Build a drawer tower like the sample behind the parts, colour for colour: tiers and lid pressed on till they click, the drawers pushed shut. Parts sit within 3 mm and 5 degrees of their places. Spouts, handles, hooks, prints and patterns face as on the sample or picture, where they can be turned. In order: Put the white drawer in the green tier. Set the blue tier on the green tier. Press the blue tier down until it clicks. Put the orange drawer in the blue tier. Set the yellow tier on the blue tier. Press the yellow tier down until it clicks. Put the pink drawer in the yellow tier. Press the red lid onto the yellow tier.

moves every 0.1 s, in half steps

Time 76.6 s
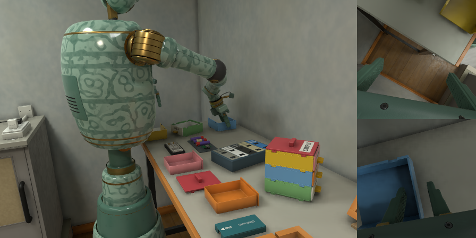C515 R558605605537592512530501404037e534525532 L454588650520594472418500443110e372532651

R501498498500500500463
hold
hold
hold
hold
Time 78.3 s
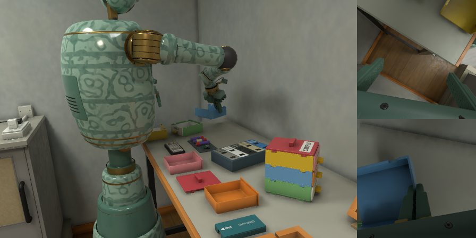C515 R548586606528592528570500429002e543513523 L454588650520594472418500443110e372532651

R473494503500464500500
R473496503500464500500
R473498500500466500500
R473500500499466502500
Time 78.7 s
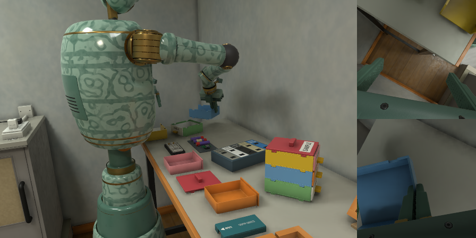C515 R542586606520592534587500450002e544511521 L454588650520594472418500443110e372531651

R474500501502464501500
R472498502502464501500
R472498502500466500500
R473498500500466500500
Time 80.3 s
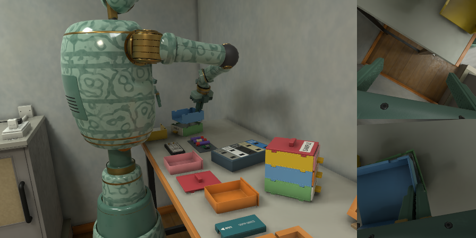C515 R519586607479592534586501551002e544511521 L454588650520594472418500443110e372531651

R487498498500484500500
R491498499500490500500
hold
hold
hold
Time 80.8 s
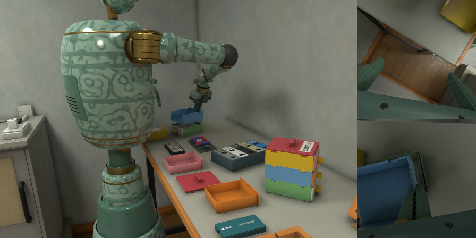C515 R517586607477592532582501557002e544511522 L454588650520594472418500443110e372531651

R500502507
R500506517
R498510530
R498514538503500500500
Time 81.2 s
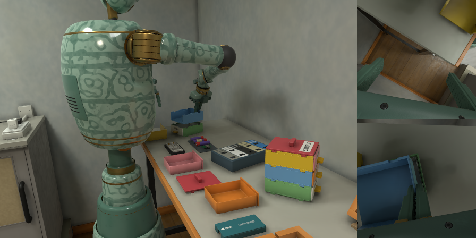C515 R517587610477592532582501557002e542513525 L454588650520594472418500443110e372531651

R498516533
R499516522
R499512509
R500508503
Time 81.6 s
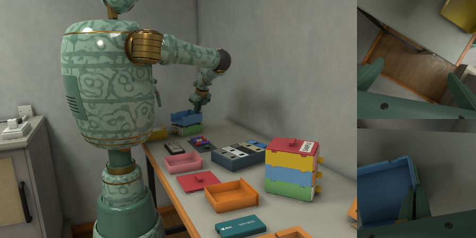C515 R517591616477592533582500557002e539516530 L454588650520594472418500443110e372531651

R500506500
R498508499
R498510499
R500508500
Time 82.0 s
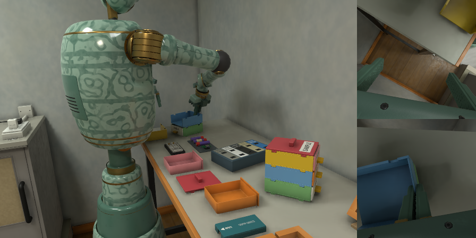C515 R517593616477592533582500557002e538517530 L454588650520594472418500443110e372531651

R501504498
hold
hold
hold
R500500500501500498540
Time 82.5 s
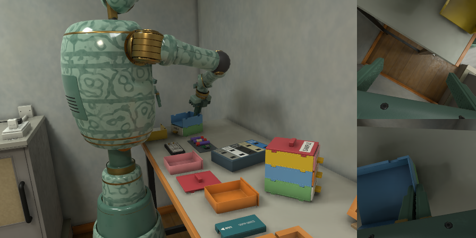C515 R517593616477592533582500557002e538517530 L454588650520594472418500443110e372531651

R500500500501500498540
R498500499500500500540
R498500499500500500522
hold
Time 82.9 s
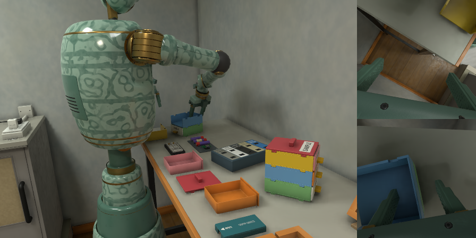C515 R517594616477592533582500557064e538517530 L454588650520594472418500443110e372531651

hold
R496500499
R491504496
R485508494
R479512492
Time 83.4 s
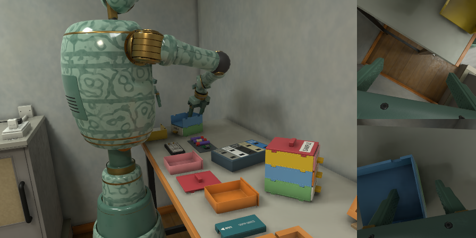C515 R515595615477592533582500557064e538518530 L454588650520594472418500443110e372531651

R476514493
R477512494
R483514496
R492518497
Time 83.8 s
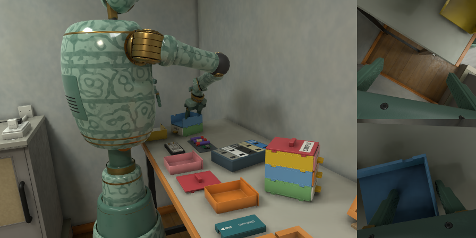C515 R511598614477592533582500557064e537520530 L454588650520594472418500443110e372531651

R497520500
R497526500
R497532500
R496534502
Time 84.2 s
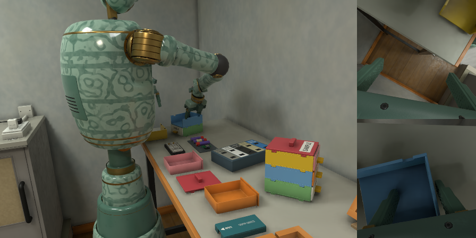C515 R511598614476591533582501557064e537520531 L454587650520594473418500443110e372531651

R496536502
hold
hold
R498532503 L506500495500500500481
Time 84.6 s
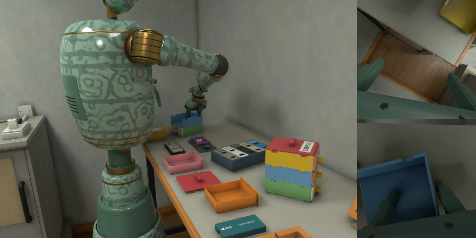C515 R511598614475591532582503557064e536521531 L454588650520594473418500443110e372532651

R499526502 L512498484500500500461
R502512501 L519496467
R504496501 L526494452500500500481
R513474502 L537490433
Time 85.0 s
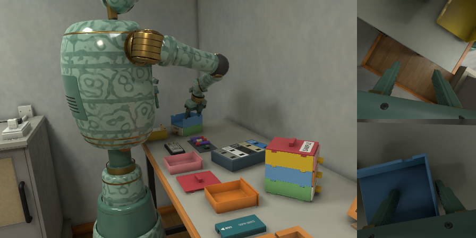C515 R511598614476592532582502557064e537520531 L457587643520594473418500443052e375534651

R520448502 L542486420500500500480
R528438495 L547488410
R533440484 L547488410e560542488
R539448466 L546488410e566542486
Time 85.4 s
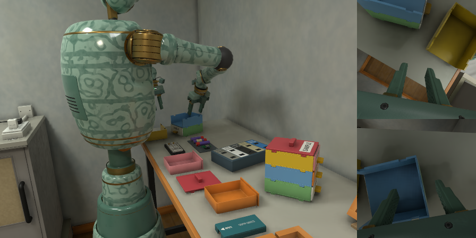C515 R517587613477592533582500557064e541513527 L467584625519594473418500443032e386542650

R544456448498500499516 L548490409e572538485
R547466430 L548490409e577524488
R547474416497502500531 L548490409e581506496
R548476409497502500500 L546494410e586494500
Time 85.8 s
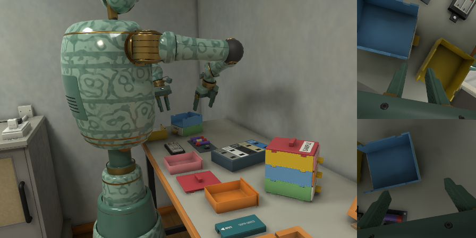C515 R527579599478592532583500556095e548506512 L478582605519594473418501443032e403547648

R549476407498500499515 L546496410500502500500e591488496
R549476407498500499500 L546498410e595484491
R549476407496500499500 L548500409e596480485
R549478407 L545506409e593482476
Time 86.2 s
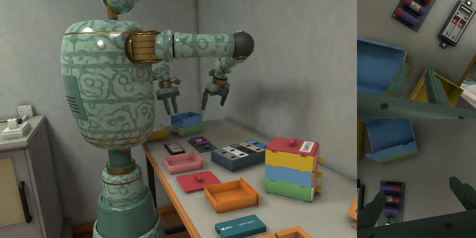C515 R537573579479593531583500556110e552501492 L488582585519595474418501443032e423543646

R549476407497502500500 L545510412e589486465
R549478407498502499500 L544518414e585486460
R548478412497502498500 L544526414e578490452
R542480424 L543534418e570492447
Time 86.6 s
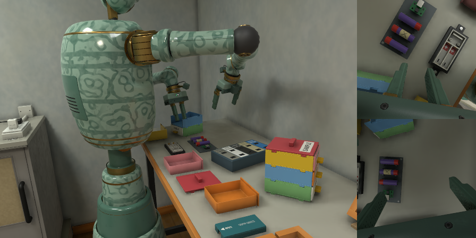C515 R548568559481593531584499555110e550498473 L498586566519595474418501443032e442540637

R532484437 L540536423e562494444
R524490456 L535532434500500500500e551496448
R514494473 L528528446e536504452
R506496487 L521518463
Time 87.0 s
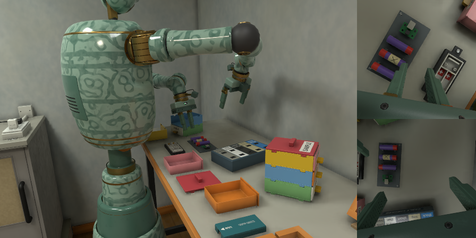C515 R554566549481593530584500554110e547496464 L506593552519595475417501444032e454539625

R500498497498500499500 L511512478
L504506491
hold
hold
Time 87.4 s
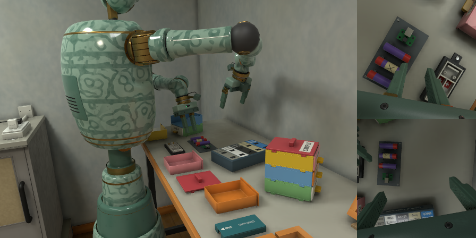C515 R554566548481594530584500554110e547496464 L507595549519595474417501444032e455540622

hold
R500498500 B500499499
B498496498
B496492495
B494487492
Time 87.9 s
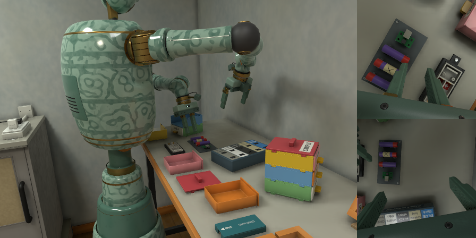C515 R554565546481594529584500554110e547496461 L508595547519595474417501444032e456540621

B492482489
B491478487
B489475485
B487472483
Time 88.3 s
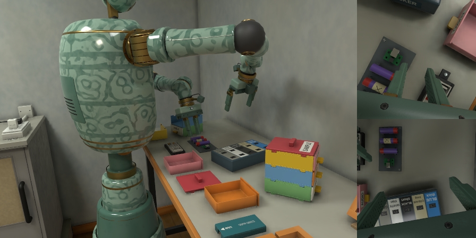C515 R557565531482594530586500551110e547496447 L511595534518595473415501447032e462540610

B486469481
B485466479
B483463478
B482461477
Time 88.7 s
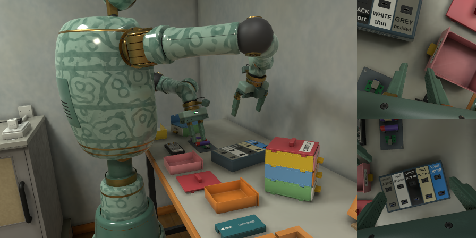C515 R560565507484594531589500545110e544496424 L514595513516595472412501453032e470540592

B482460476
B481459475
B481459475
B481459475
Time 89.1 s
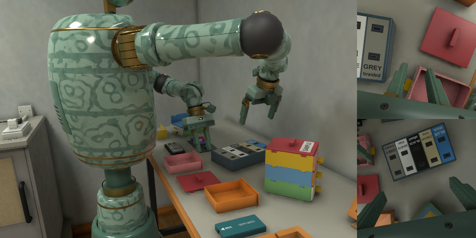C515 R562565478487594533592500538110e540496396 L516595487514595471409501460032e479540569

B482460475
B482461476
B483462477
B484464478
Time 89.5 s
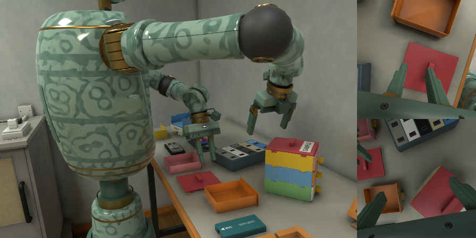C515 R562565450489594533595500531110e534496370 L517595462512595470406501466032e485540547

B485467479
B486470481
B487473484
B489476486
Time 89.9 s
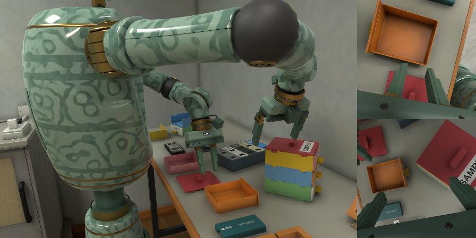C515 R560565427491594534597500526110e527496349 L516595443510595470404501472032e489540529

B491480488
B493484490
B495489493
B498493496
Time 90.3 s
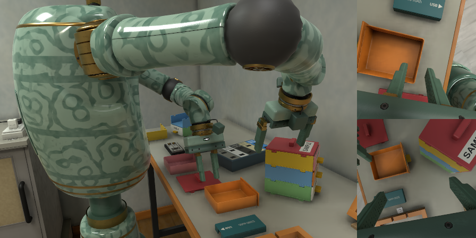C515 R558565415492594534597500523110e523496339 L515595432509595469403501475032e491540519

hold
hold
hold
hold
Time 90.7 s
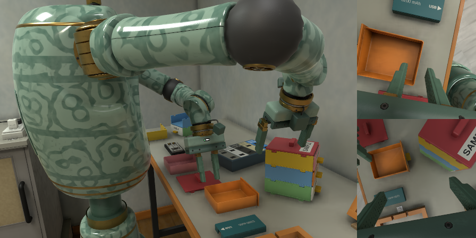C515 R559565415492594534597500523110e523496338 L515595432509595469403501475032e491540518

hold
hold
hold
L498510499
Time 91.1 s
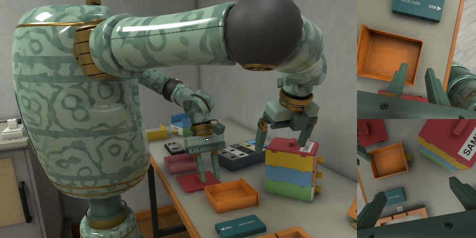C515 R559565415492594534597500523110e523496338 L515595432509595469403501475032e491540518

L497522497e499502496
L495538495499500502500e500502494
L496548493
L497548495
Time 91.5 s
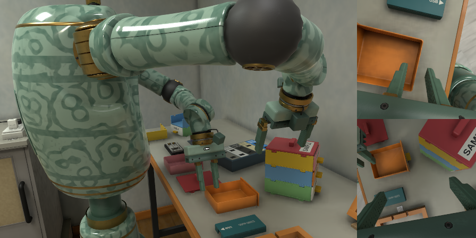C515 R559565415492594534597500523110e523496338 L514603430508595469403500475032e490542517

L499540496
L499528496
L499516496
L501508498
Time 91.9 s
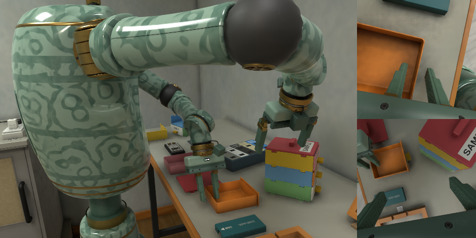C515 R558565415492594534597500523110e523496338 L514610430508595469403500475032e489545515

hold
hold
hold
L498498501500500500468
hold
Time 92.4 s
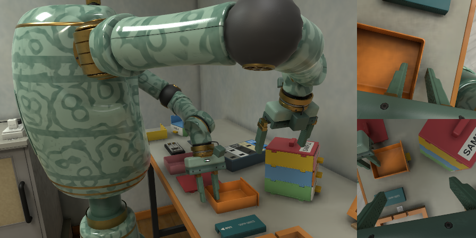C515 R558565415492594534597500523110e523496338 L514610430508595469403500475024e488546515

L500500500
hold
L500496500
L500490500
